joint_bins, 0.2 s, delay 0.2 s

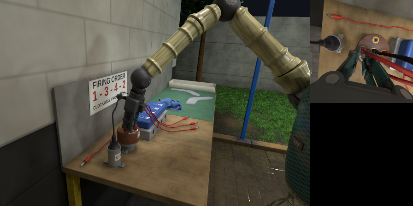R joints 136 10 23 98 -49 -39 60, 825 -131 148, 23 -7 -97, -25 -97 1, 15. Torso joints 586. Camera 597 643 520, 14 -94 -31, -99 -16 5

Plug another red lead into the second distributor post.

126 127 127 127 128 129 128 1 128
